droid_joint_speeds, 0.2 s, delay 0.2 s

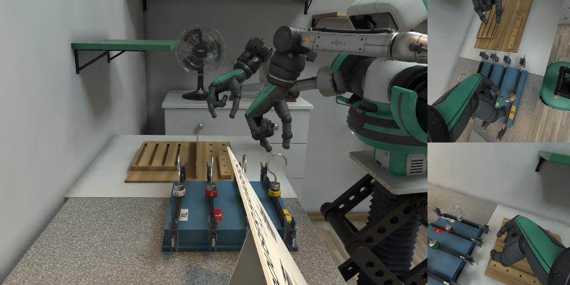R joints 71 43 -50 121 58 -81 76, 484 -34 202, 1 47 -88, 100 -1 0, 20, tips 15 23 124, 15 71 125, 6 43 74, -10 40 66, -21 39 59. L joints 140 63 -118 123 108 -75 16, 382 191 185, -28 23 -93, -72 59 36, 16, tips 15 -25 124, 16 -68 125, 6 -44 75, -10 -40 66, -22 -39 59. Torso joints 272. Base. Camera 553 926 421, -4 -95 -30, -100 4 2

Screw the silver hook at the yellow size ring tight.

[0.00, 0.00, 0.00, 0.00, 0.00, 0.00, 0.00, 0.80, 0.000, 0.000, 0.000, 0.000, 0.000, 0.000, 0.000, 0.000, 0.000, 0.000, 0.000, 0.000, 0.000, 0.000, 0.000, 0.09, -0.19, -0.05, 0.09, -0.21, -0.49, 2.43, 0.84, 0.000, 0.000, 0.000, 0.000, 0.000, 0.000, 0.000, 0.000, 0.000, 0.000, 0.000, 0.000, 0.000, 0.000, 0.000, 0.000, 0.000, 0.000, 0.00]
